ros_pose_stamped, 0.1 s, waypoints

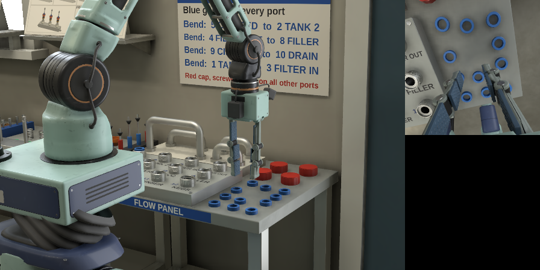R 426 -141 76, 0 1 -100, 0 -100 -1, 39. Base. Camera -890 -911 527, 81 54 -24, 55 -83 -2
pose: {position: {x: 0.4264, y: -0.1414, z: 0.0764}, orientation: {x: -1.000, y: 0.002, z: 0.002, w: 0.003}}
gripper: {position: 0.0388}
base: {forward: 0.0000, left: 0.0000, turn_left: 0.000}

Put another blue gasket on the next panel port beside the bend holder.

pose: {position: {x: 0.4140, y: -0.1986, z: 0.0555}, orientation: {x: -1.000, y: 0.000, z: 0.000, w: 0.000}}
base: {forward: -0.0003, left: 0.0000, turn_left: 0.000}
